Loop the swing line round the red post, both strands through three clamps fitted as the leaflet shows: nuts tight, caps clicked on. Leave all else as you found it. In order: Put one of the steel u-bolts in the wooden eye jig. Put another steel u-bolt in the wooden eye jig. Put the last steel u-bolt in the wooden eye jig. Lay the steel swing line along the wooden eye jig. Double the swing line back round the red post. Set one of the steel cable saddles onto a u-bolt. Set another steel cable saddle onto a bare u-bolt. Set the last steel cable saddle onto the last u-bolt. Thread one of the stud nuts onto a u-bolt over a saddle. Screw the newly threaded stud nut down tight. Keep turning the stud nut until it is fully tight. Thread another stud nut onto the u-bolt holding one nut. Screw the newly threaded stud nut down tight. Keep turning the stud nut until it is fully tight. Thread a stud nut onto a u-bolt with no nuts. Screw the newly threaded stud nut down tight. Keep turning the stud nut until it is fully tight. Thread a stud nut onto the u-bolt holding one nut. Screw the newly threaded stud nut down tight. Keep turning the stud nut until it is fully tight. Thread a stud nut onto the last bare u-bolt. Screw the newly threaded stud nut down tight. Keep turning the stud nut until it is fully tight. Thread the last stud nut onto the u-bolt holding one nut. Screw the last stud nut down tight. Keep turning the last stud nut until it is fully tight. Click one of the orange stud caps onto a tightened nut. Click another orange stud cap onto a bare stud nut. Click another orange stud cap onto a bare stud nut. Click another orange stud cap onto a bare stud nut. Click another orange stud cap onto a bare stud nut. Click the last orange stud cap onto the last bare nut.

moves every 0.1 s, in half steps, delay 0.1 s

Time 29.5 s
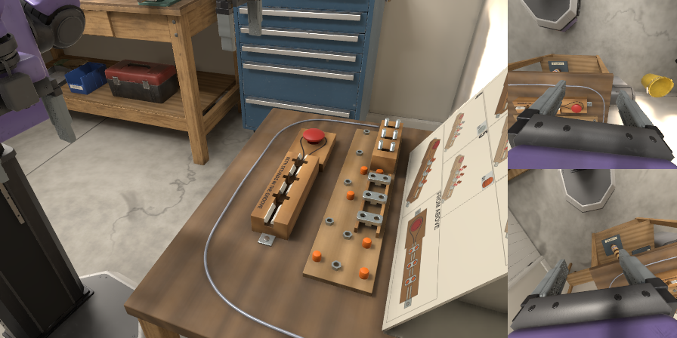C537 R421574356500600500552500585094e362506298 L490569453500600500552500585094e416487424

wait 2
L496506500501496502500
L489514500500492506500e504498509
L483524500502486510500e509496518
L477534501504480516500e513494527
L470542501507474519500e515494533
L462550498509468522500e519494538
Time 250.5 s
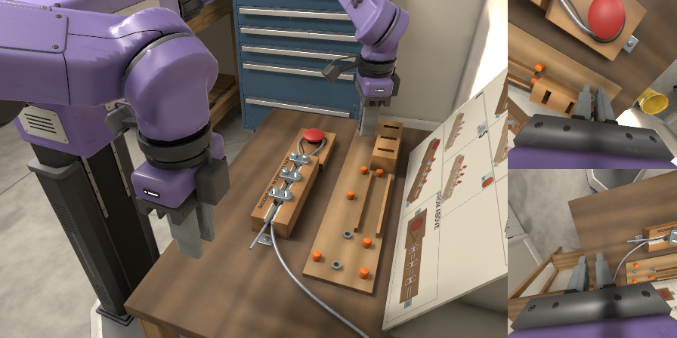C537 R479586325500600500542500591018e400511307 L553607420500600500505500600012e522527494

L452464457500570500500
L440490445500586500500e507508471
L437500442500590500500e510516468
L437502442500592500500e511518464
L437500442500592500500e510516460
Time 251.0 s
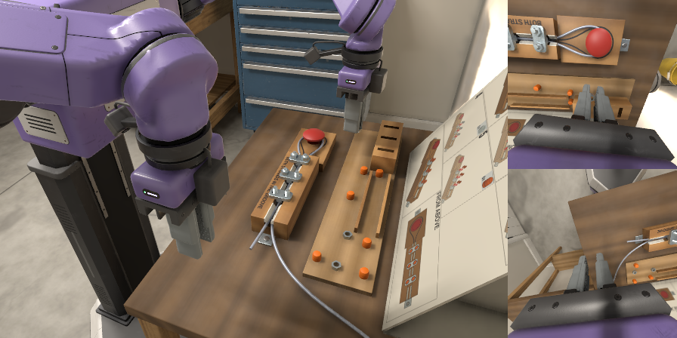C537 R479586325499600500542500591018e400511307 L543601411500600500555500583012e522526490

L437500442500592500500e509518456
L435502442500592500500e509520454
L435502442500592500500e506520453
L437500442500592500500e506522451
L437500442500592500500
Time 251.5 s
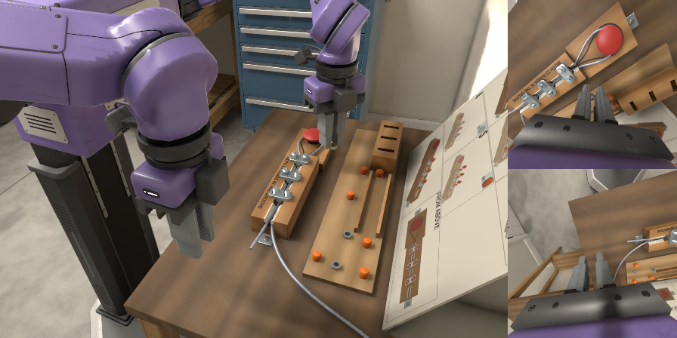C537 R479586325500600500542500591018e400511307 L530601398500600500595500530012e524529481

L437500442500592500500
L437502442500592500500e500524444
L437502442500592500500e498526445
L443500447501584502500e497528447
L451500455498572501500e495520456
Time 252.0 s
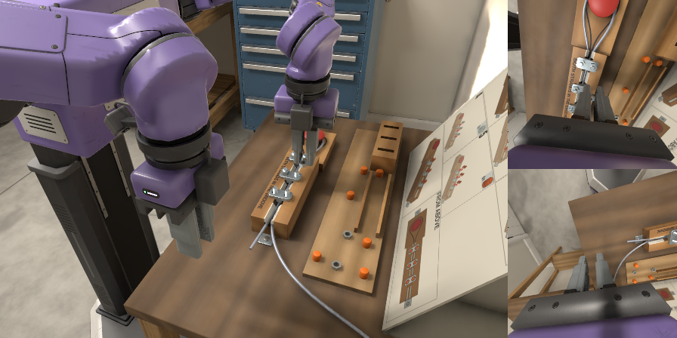C537 R479586325500600500542500591018e400511307 L515601384500600500591500458012e524535467

L465500470498548501500e496516470
hold
L495500495500508500500
L500500500
hold
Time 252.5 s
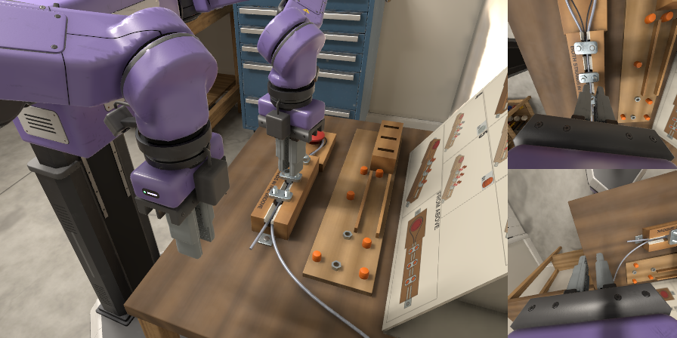C537 R479586325500600500542500591018e400511307 L511601380500600500579500439012e523537463

hold
hold
L509504512
L519508524
L527510530
L527510530
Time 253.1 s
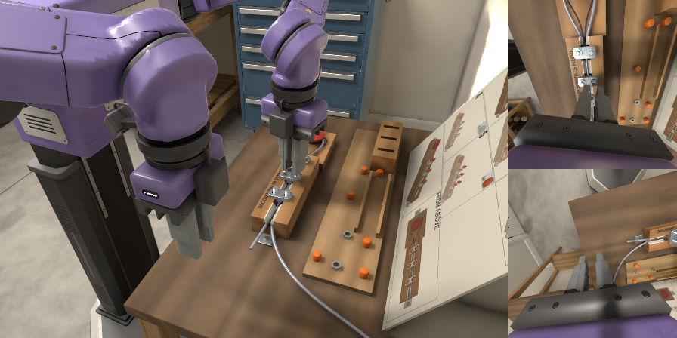C537 R479586325500600500542500591018e400511307 L513602383500600500580500439012e524537466

L518512522500502500500
L509514512
L503516503
L500516500
L500512500
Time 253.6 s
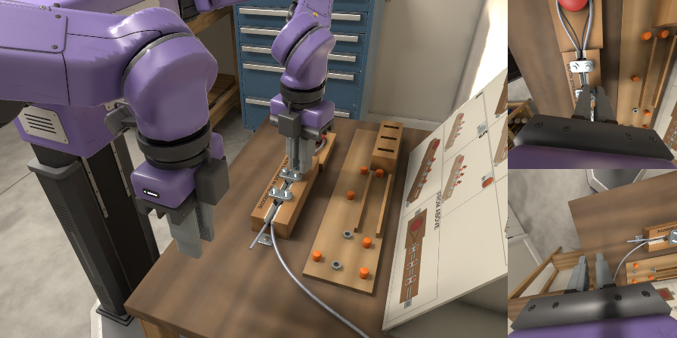C537 R479586325500600500542500591018e400511307 L516605386500600500579500439012e525538469

hold
hold
L501504498500542500500e503526497
L505504495500586500500
L506504490500622500500e505550495
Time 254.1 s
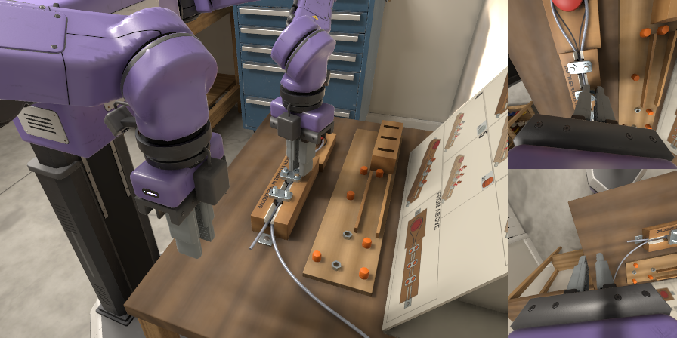C537 R479586325500600500542500591018e400511307 L516606386500600500566500425012e525542469

L505504488500632500500e503548495
L503504487500634500500e501550489
L499504488500636500500e501546487
L497504488500636500500e498546486
Re499498498 L495504489500636500500e497548488
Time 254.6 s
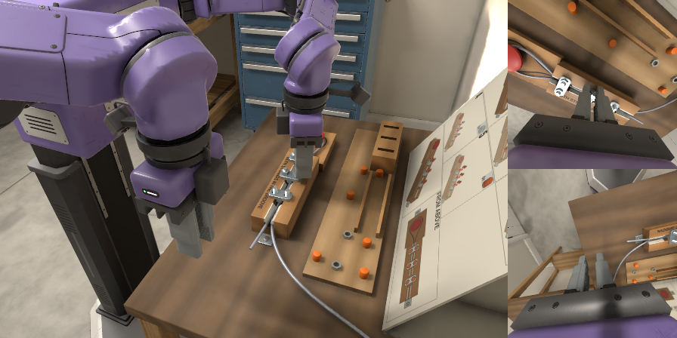C537 R479586325500600500542500591018e400511307 L517606383500600500485500401012e526549467

L493504489500636500500e496550491
L492504492500636500500e495544487
L490504494500636500500e493546489
L489504497500628500500e493542489
L491504498500592500500e494532493
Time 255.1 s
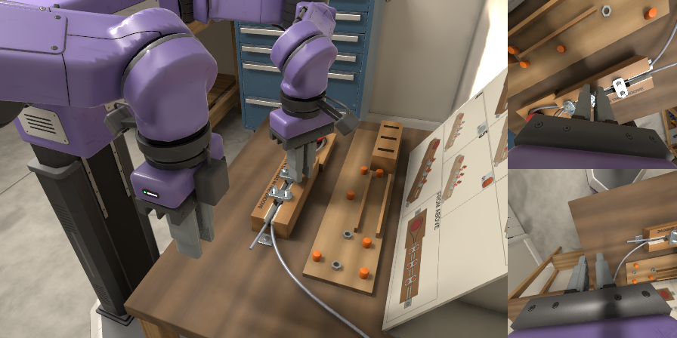C537 R479586325500600500542500591018e400511307 L515606381500600500406500466012e524560464

L496504499500542500510e497514497
L502502501500470500508
L507500504498412501500e506472507
L510496506498374501500e507462511
L510498508498362501500e506464515
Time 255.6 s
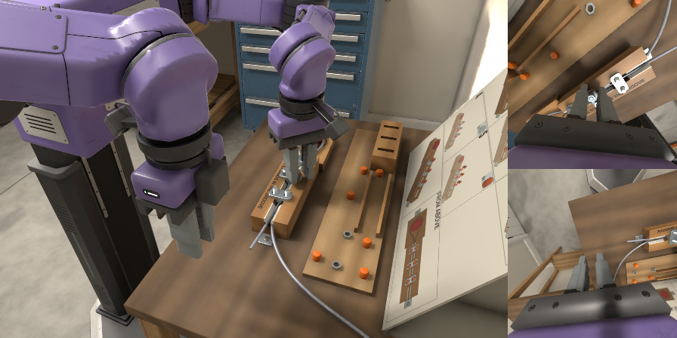C537 R479586325499600500542500591018e400511307 L515606382500600500414500448020e525558465

L509498510500358500500e505456513
L507500511500358500500e505454511
L503500512500358500500e503454512
L501498512500358500500e502452514
L499500513500356500500e500454508
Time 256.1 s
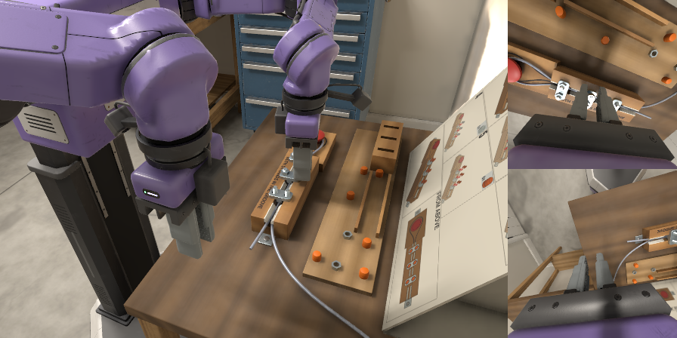C537 R479586325500600500542500591018e400511307 L517606384500600500491500400020e526551467

L497500513500364500500e498452509
L496500509501404502500e499468502
L499500504501456502480
L501498498500530500500
L504500493500588500500e501530498
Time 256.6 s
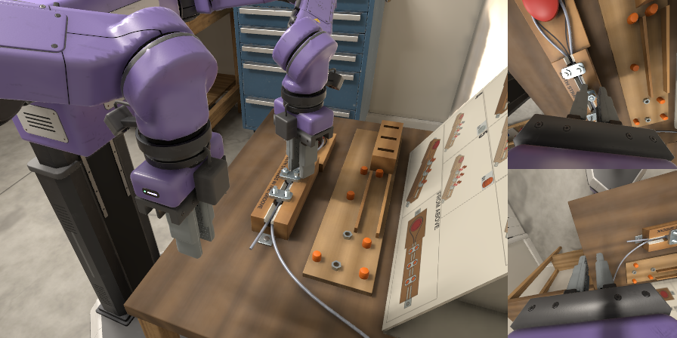C537 R479586325500600500542500591018e400511307 L516606385500600500555500417012e525543469

L503500489500626500500
L501500489500638500500e501552489
L499500488500642500500e498548486
L495500489500642500500e497552490
L493500489500644500500e495550489
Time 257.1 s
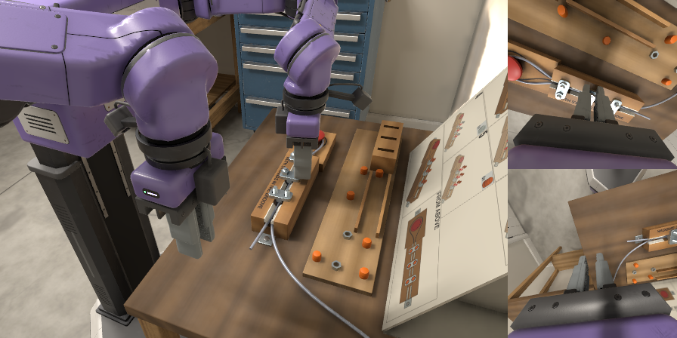C537 R479586325500600500542500591018e400511307 L517606383500600500472500404012e526550467

L491500490500644500500e495546487
L490500492500644500500e493546489
L488502495500634500500e494540491
L493500498500596500500e495530495
L498500499500544500510
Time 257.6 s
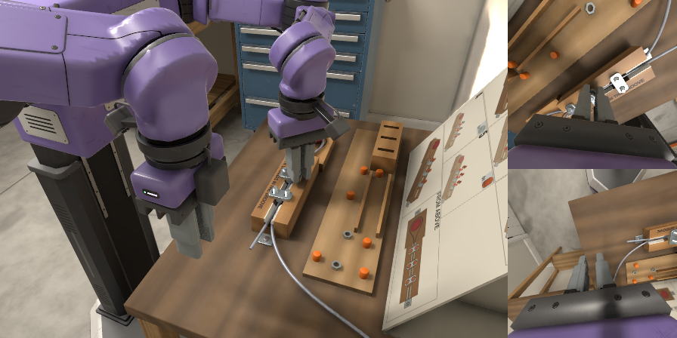C537 R479586325500600500542500591018e400511307 L515606381500600500404500474012e524560464

L502500501500472500508
L507500502500412500500e505470505
L510500506500374500500
L510500508500360500500e506460515
Re498500499 L509500510500358500500e506458515
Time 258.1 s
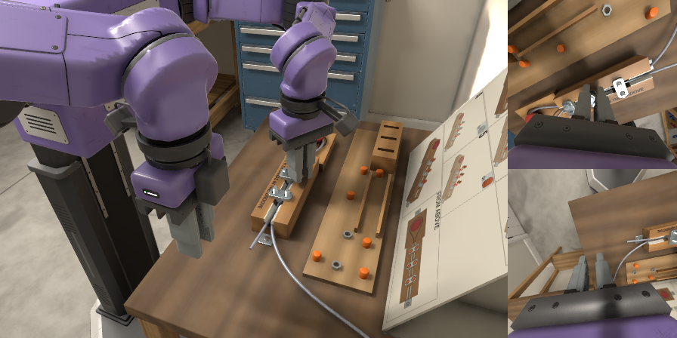C537 R479586325500600500542500591018e400511307 L516606382500600500427500432021e525556465

L507500511500356500500e505460513
L504500514500356500500e504456514
L501498512500356500500e502450516
L499498513500358500500e501454510
L497498511500366500500e499454511
